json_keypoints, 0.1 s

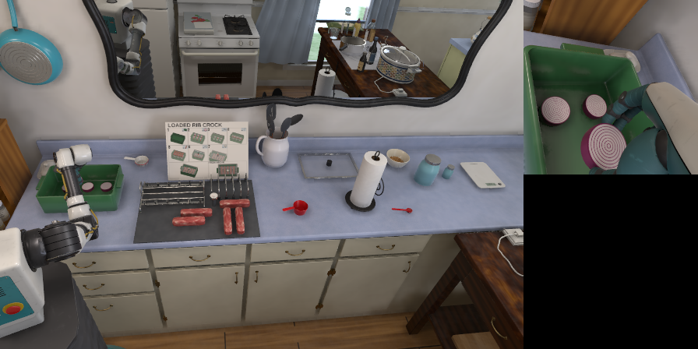R 599 -222 153, 0 0 -100, 88 47 0, 47, tips 14 15 124, 24 76 125, 7 77 125, -10 43 56, -22 42 51. Base. Camera -809 -356 1312, 64 -38 -66, -45 -89 7
{"arm": {"points": [598.9, -222.1, 272.7, 569.9, -237.8, 152.6, 628.9, -206.4, 152.8], "thumb": [14.1, 14.8, 124.4], "index": [24.0, 76.2, 125.4], "middle": [7.2, 77.1, 125.3], "ring": [-9.6, 42.8, 55.8], "little": [-21.8, 41.7, 50.7]}, "base": [0.0, 0.0, 0.000]}

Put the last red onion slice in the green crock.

{"arm": {"points": [598.8, -222.4, 255.4, 576.6, -234.5, 135.3, 622.1, -210.2, 135.5], "thumb": [16.1, 34.8, 121.4], "index": [22.5, 68.1, 124.3], "middle": [6.9, 66.6, 122.3], "ring": [-10.1, 42.3, 56.0], "little": [-21.4, 41.5, 50.9]}, "base": [-0.1, -0.1, 0.000]}
